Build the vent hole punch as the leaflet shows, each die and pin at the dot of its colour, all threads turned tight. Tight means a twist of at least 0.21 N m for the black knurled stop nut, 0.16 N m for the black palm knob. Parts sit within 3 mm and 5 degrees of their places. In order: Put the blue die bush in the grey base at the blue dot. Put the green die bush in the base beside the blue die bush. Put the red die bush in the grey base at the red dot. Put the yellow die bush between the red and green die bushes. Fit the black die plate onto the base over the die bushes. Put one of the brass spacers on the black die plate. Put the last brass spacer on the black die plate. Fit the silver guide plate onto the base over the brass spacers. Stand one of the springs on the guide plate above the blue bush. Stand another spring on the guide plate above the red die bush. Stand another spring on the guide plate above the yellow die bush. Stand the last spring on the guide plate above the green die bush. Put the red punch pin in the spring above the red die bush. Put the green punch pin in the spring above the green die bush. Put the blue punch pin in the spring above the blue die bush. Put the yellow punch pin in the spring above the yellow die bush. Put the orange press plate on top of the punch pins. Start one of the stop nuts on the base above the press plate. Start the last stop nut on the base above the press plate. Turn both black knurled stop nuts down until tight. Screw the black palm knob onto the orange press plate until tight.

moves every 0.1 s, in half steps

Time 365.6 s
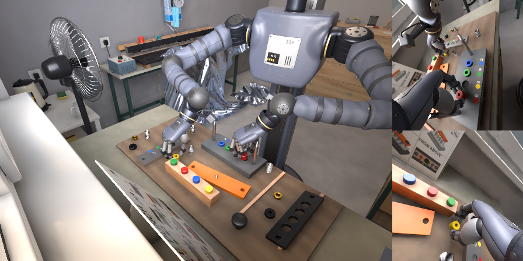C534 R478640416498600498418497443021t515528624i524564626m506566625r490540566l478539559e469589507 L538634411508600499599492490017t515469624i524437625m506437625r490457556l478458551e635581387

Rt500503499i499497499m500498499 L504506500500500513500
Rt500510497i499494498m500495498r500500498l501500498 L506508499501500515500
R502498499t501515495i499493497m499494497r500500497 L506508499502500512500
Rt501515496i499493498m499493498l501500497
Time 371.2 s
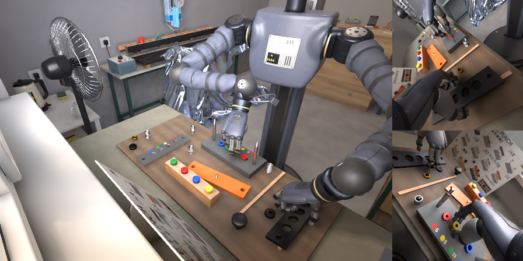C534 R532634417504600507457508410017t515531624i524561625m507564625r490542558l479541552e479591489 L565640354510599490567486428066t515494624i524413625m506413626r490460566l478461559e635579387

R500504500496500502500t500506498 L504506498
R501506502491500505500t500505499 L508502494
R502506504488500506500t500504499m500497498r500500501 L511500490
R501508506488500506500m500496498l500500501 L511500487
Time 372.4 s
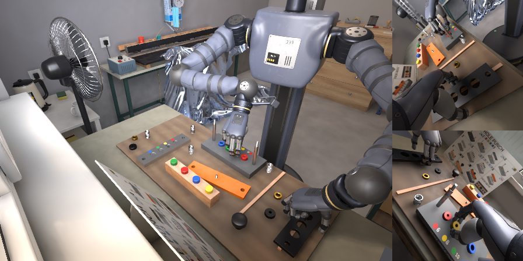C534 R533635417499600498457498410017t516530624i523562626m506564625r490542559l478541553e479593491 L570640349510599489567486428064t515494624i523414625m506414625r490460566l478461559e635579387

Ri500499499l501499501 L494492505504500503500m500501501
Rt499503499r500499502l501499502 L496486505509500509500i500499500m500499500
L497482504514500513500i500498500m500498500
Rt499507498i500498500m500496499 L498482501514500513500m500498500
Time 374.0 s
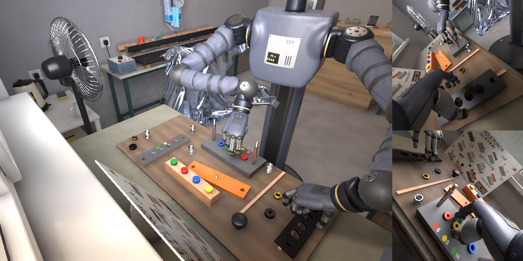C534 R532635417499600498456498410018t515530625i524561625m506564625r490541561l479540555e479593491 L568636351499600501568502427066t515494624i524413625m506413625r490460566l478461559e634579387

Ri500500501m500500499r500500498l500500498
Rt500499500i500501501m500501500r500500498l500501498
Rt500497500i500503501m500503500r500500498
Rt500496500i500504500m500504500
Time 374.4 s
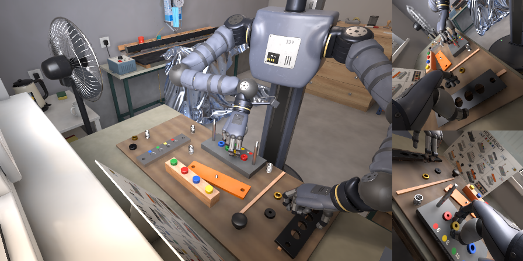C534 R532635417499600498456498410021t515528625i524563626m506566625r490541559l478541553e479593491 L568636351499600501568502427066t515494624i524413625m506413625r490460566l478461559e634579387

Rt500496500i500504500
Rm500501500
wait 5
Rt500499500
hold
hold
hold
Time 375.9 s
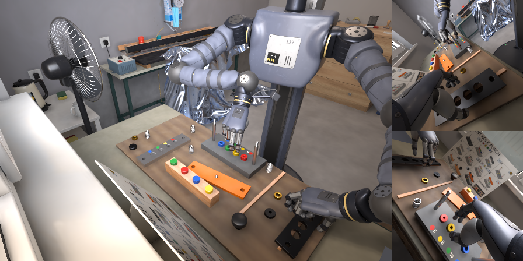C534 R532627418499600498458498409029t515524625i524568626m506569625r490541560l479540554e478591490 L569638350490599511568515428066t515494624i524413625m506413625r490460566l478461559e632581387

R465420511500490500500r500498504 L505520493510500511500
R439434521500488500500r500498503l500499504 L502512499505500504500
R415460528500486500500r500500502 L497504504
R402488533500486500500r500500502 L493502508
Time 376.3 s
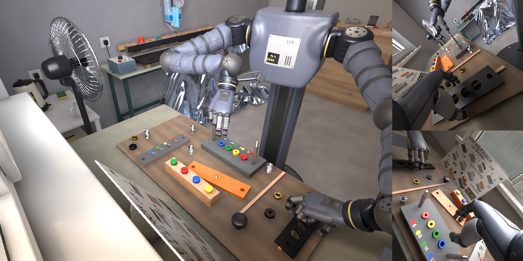C534 R518615422499600498467497406032t515523625i524570625m506570625r490539564l479539559e469581499 L569640350487598514568519429067t514495624i524413625m506413625r490460566l478461559e628582388

R398508533500488500500l500500501e457480608 L489502513
R397516531500488500500r500500502 L489502513
R397516531500488500500r500501501 L490500512t501497500
R398516533500490500500r500501501 Lt501495500
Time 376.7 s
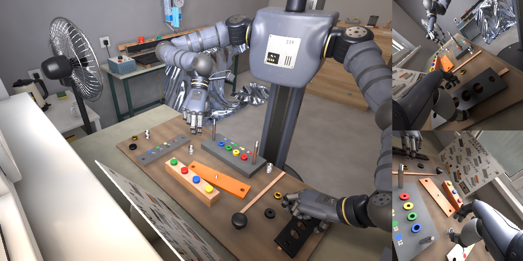C534 R496619429499600498476497403032t515523625i524571625m506570625r490540565l478539559e462578522 L568640352487598514568519429070t515498624i524413625m506413625r490460566l478461559e630583388

R398516533500490500500 L498500501t501494500
R398514533500490500500 L501498497t501494500
R398514533500490500500 L501492497496500497500t501494500
R398516533500490500500 L500486500488500490500
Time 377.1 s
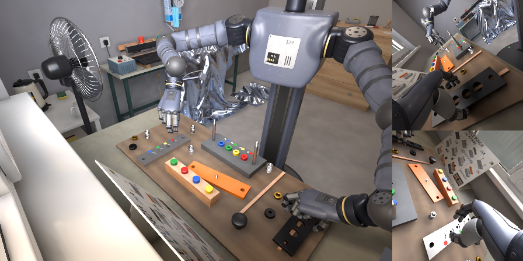C534 R474622436499600498483498402032t515523625i524571625m506570625r490540566l478539559e461574538 L568639351489599512568517429065t516493624i524413625m506413625r490460566l478461559e630583388

R399516535500490500500e502478546 L501482502484500486500t500496501
R399514535500490500500 L501482502484500486500t500499501
R398514533498488501500 L500488500487500489500t499502500
R398516533500488500500 L500494500494500492500t499503500
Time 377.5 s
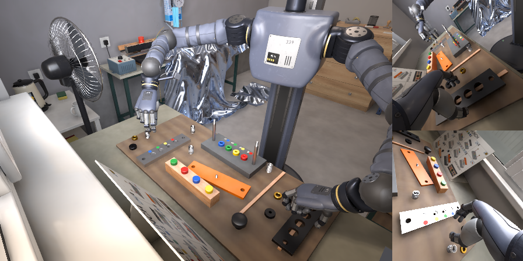C534 R452625443500600497491497400032t515523625i524571625m506570625r490540566l478539559e461571547 L568636351498600502569503427064t515492625i524413625m506413625r490460566l478461559e635580387

R399516532500488500500 L500496500
R403514530500488500500
R423518524501490502500 Lt500501500
R455522514
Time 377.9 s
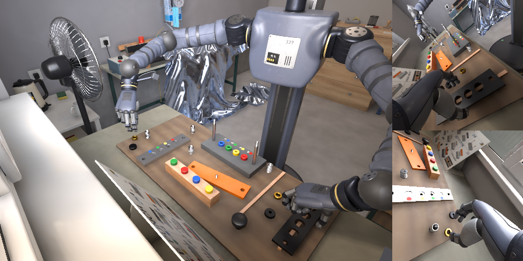C534 R434629449500600498498498400032t515523625i524571625m506570625r490540566l478539559e462572547 L568636351499600501569502428066t515494625i524413625m506413625r490460566l478461559e635579387

R480522506
R492514502498498501500
R498508501
L500500500
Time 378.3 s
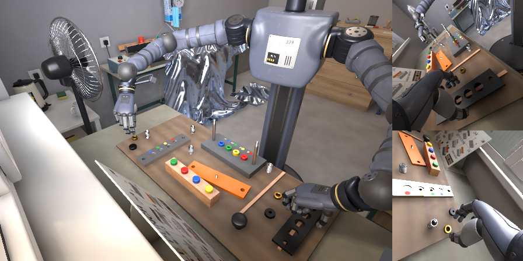C534 R432632449500600497499497400032t515523625i524571625m506570625r490540566l478539559e462574546 L568636351499600502569502428066t515494625i524413625m506413625r490460566l478461559e635579387

hold
hold
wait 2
L500508500
L502516499497498499500
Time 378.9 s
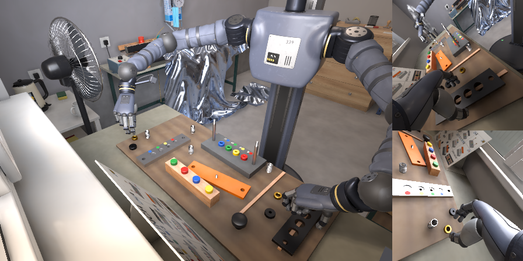C534 R432632449500600497499497400032t515523625i524571625m506570625r490540566l478539559e462574546 L568637351499600501569502428066t515494625i524413625m506413625r490460566l478461559e635579387

L502520499
L502516499
L502512499
L500506500
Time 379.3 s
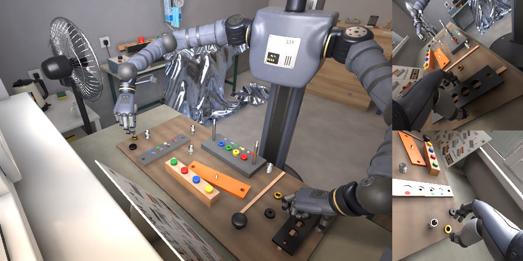C534 R432632449500600497499497400032t515523625i524571625m506570625r490540566l478539559e462574546 L568640351499600500570501428066t515494625i524413625m506413625r490460566l478461559e635581387

hold
hold
Lt500492500i500509500m500508500
Lt500489500i500513500m500512500
Lt500489500i500512500m500512500
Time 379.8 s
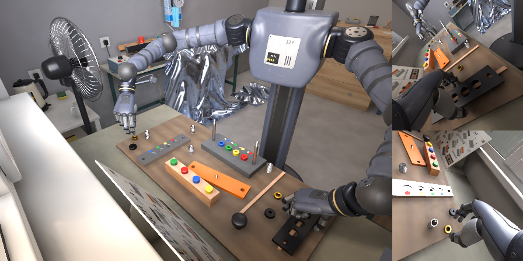C534 R432632449500600497499497400032t515523625i524571625m506570625r490540566l478539559e462574546 L568640351499600500570501428054t515488625i524419625m506419625r490460566l478461559e635581387

Lt500495500i500499500m500499500
Lt501489499i500503500m500503499r500500499l501500499
Lt502476496i499509499m500509497r500500497l501500498
Lt503469493i499517498m500516496l501500497
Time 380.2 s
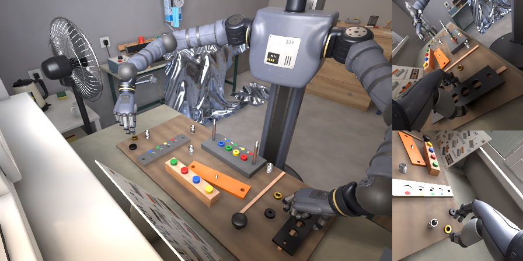C534 R432632449500600497499497400032t515523625i524571625m506570625r490540566l478539559e462574546 L568640351499600500570501428051t515486625i524420626m506419625r490460565l479460558e635581387

Li498517497r500500497
Lt502469492i498519496m499518495r500500497l500500498
L500500500r500500497l500500498
Lt502468492i499518497r500500497l500500498
Lm500516496r500500497l501499498
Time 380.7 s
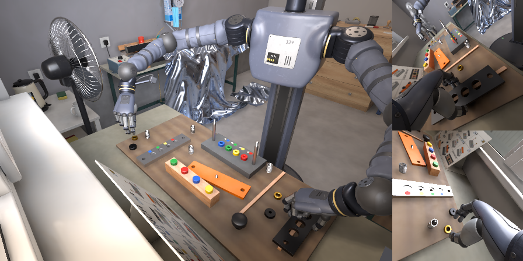C534 R432632449500600497499497400032t515523625i524571625m506570625r490540566l478539559e462574546 L568640351499600500569501428050t515486624i524421625m506421625r490460560l479460554e634581387

hold
L500488500r500499498l500499498
L500468500
L500440500501494502500e521472493
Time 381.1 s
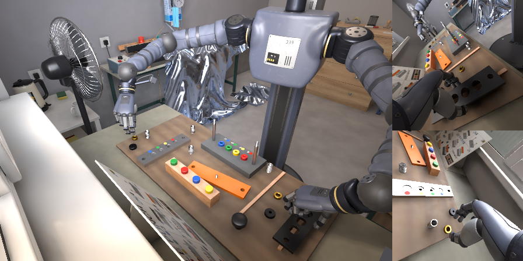C534 R432632449500600497499497400032t515523625i524571625m506570625r490540566l478539559e462574546 L568636351499600501570501428050t515486624i524421625m507421625r490459558l479459552e635580387

L501418502501480502500t503467492m499516496r499499499l500499498e538464491
L500406504500470500500e549464495
L497406508500464500500e554464499
L490414519500462500500r500499499
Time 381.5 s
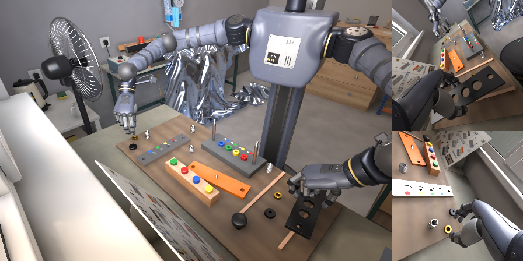C534 R432632449500600497499497400032t515523625i524571625m506570625r490540566l478539559e462574546 L568617352499600500584501446050t515486624i524421625m507421625r490459557l478458551e645573386

L480426535501464502500
L476444544501466502500
L477464546501464502500
L474480550502460499500
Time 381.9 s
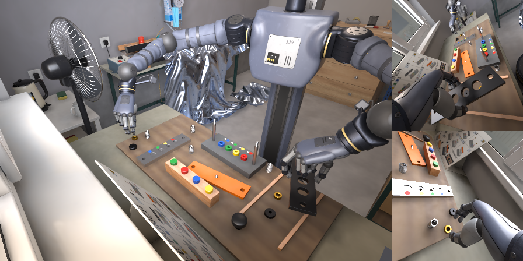C534 R432632449500600497499497400032t515523625i524571625m506570625r490540566l478539559e462574546 L563607361498600500595502470050t515486624i524421625m507421625r490458556l478458551e653569387

L468488560502460499500
L460490570501462502500
L456492579501462502500
L454494585501460502500e494486497
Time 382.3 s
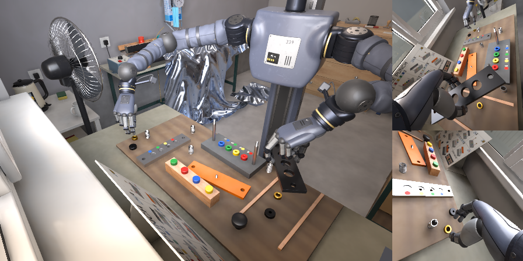C534 R432632449500600497499497400032t515523625i524571625m506570625r490540566l478539559e462574546 L554606376498600500600502498050t515486625i524421625m507421625r490458556l478458551e657567388

L454492585501460502500
L454494585500460500500
L454494585502460499500
L453494583501460502500
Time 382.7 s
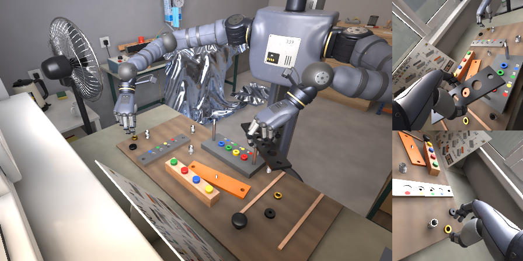C534 R432632449500600497499497400032t515523625i524571625m506570625r490540566l478539559e462574546 L544605394498600499596502527050t515486625i524421625m507421625r490458556l478458551e649566386

L453492583501460502500
L454494585500460500500
L454494585500460500500
L456496577500462500500e388496506
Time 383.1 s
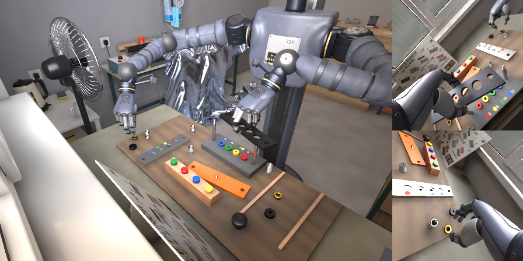C534 R432632449500600497499497400032t515523625i524571625m506570625r490540566l478539559e462574546 L534604411498600498585503553050t515486625i524421625m507421625r490458556l478458551e629567385

L463498564501464502500t504467492i498517497r500499500e400492511
Re499496498 L475506547500472500500e421502514
L487520527500482500500e451512514
L495522512500490500500
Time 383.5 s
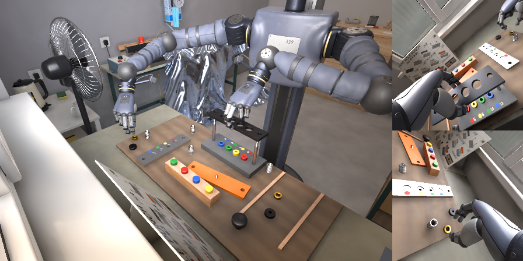C534 R432632449500600497499497400032t515523625i524571625m506570625r490540566l478539559e462573546 L529607420498600498574503567050t516486625i524421625m506421625r490457556l478458551e613567387

L500518504502494499500
L499506503
hold
hold
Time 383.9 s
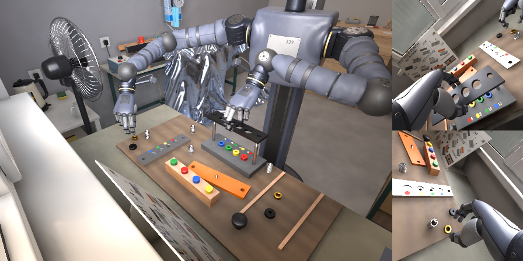C534 R432632449500600497499497400032t515523625i524571625m506570625r490540566l478539559e462573546 L529608420499600499573502569050t516486625i524421625m506421625r490457556l478458551e611568388

hold
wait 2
R502510504 L500506500
R503522505 L498514501500502500500
R503532505 L498516501
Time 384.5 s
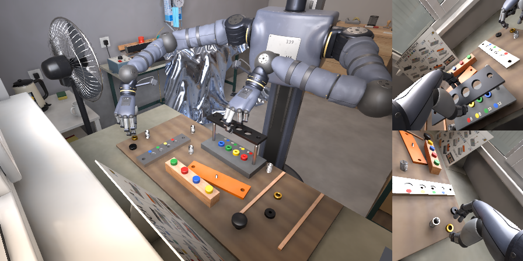C534 R432635450500600497499497400032t515523625i524571625m506570625r490540566l478539559e462574546 L529611421499600499573502568050t516486625i524421625m506421625r490457556l478458551e612569388

R501536502 L500512500
R500534500 L501514502
R500526500 L501518502
R500516500 L501520502
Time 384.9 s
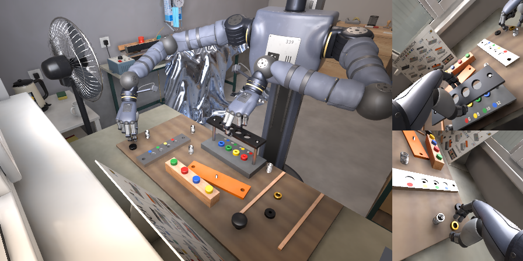C534 R432641450500600497499497400032t515523625i524571625m506570625r490540566l478539559e462576546 L529614421499600499573502568050t516486625i524421625m506421625r490457556l478458551e612572388

R500506500t500505500i500496500m500496500 L502520499t501467492
Rt500506500m500495500 L500524500
Ri500495500m500495500 L500534500
R500502500t500506500i500495500m500495500 L500544500
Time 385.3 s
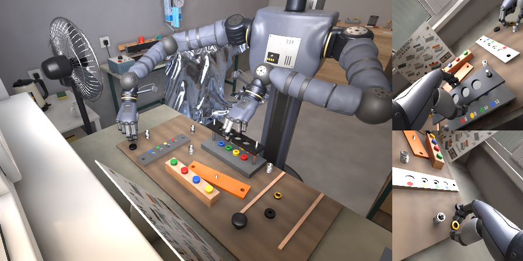C534 R432642450500600497499497400023t515527625i524566625m506565625r490540566l478539559e462577545 L529621421499600499573502568050t515486625i524421625m506421625r490457556l478458551e612575389

Rt500502499i499500500m500499499 L502550499e505520504
Rt501509498i499497500m500496499r500500499l501500499 L500550500
Rt501513497i499495499m500494498r500500497l501500497 L500544500
Rt501517496i499492498m500492498 L500538500
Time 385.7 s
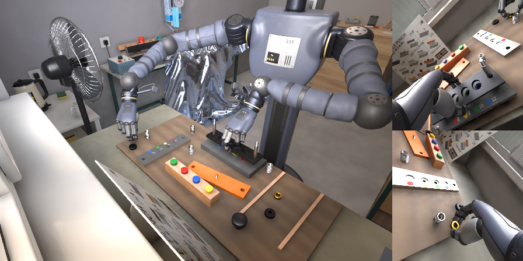C534 R432642450500600497499497400017t515530624i523563625m506562625r490540564l479539558e462577545 L529631421499600499573502568050t515486625i524421625m506421625r490457556l478458551e613580390

Rt501517495m500492497r500500497 L500524500
Rt501515495r500500497l500500498 L500514500
Rt501512497i500495499m500495498l501500498 L500510500
Rt501509498i500496499m500496499r500500497l501501498 L500508500
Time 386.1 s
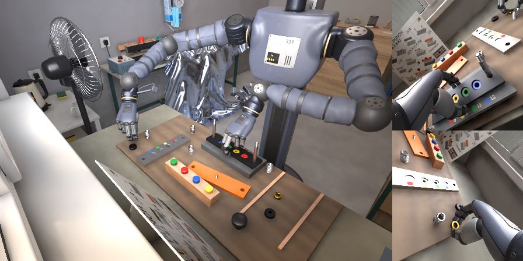C534 R432642450500600497499497400016t515531624i524563625m506562625r491540561l479539555e462577545 L529635421499600499573502568050t515486625i524421625m506421625r490457556l478458551e614583390

Rt500508498i500497499r500500497l500501498 L500504500
Rt500506498i499498499m500497499l500500498 L500502500
Rt500505499m500497499r499501499l500501499
Rt500504499i499499500m500498499r499502500
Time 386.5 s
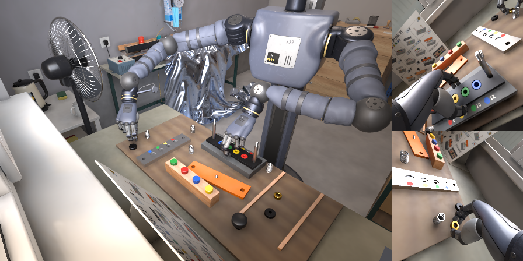C534 R432642450500600497499497400017t515531624i524564625m506562625r490540558l479540553e462577545 L529636421499600499573502568050t515486625i524421625m506421625r490457556l478458551e614583391

Ri500498500m500497499r499502501l500500501
Rt501505499 Lt501475495i499513498m500512497
Lt500491499i500504499m500504499
Rr500500501 Lt500501500i500499500m500499500
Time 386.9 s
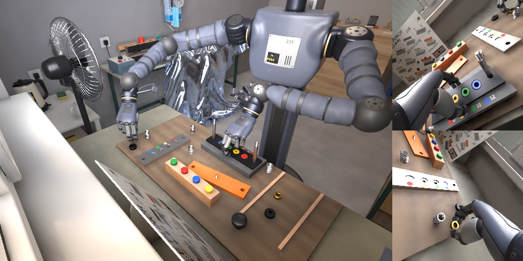C534 R432642450500600497499497400017t515531624i524564626m506563625r490542559l479540554e462577545 L529636421499600499573502568051t515487624i524421625m507421625r490457556l478458551e614583391

Rt501504499 Lt500502500i500498500m500498500
Rm500498499l500500501 Lt500503500i500497500m500497500
Ri499499499r500500501 Lt500504500i500496500m500496500
Lt500505500i500494500m500495500r500501502l500502504
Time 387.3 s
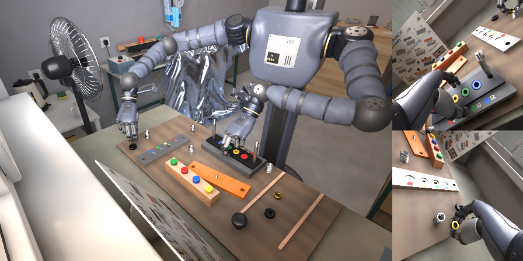C534 R432642450500600497499497400018t515531624i524564625m506563625r490541560l478540555e462577545 L529635421499600499573502568059t515491625i524417625m507417625r490457556l478458551e614583391

Ri499498499m500497499l501500501 Lt500503500i500497500m500497500r500502506l500501503
R502498499t501507498i500496499m500495498l501500500 L500498500t500495500i500505500m500505500r500502510l501502508
R502482499t501509498i500495499r500500498l501501498 L500478500t500488500i500512500m500512500
R506462499m499494498 L502454499500504500500t500488500i500512500m500512500e498472492
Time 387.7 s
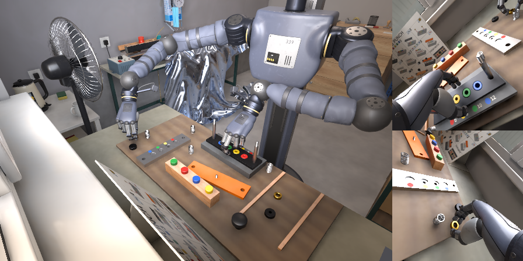C534 R432640450500600497499497400017t515531624i524563625m507562625r490541560l479540554e462576546 L529632421499600499573502568048t515486625i524423625m507423625r490459566l479461558e614582390

R525444496500500500500r500501497 L502424499500508500500t500489500i500507500m500505500r500500501l500500502e500452487
R551440494m500495498r500501497l500501498 L504406495500510500500t500497500i500505500m500505500e509442482
R573446489t501508498i499497500m500496499 L516402478500512500500t500497500
R592460486t501507498m500497499 L529412456500514500500i500501500m500502500
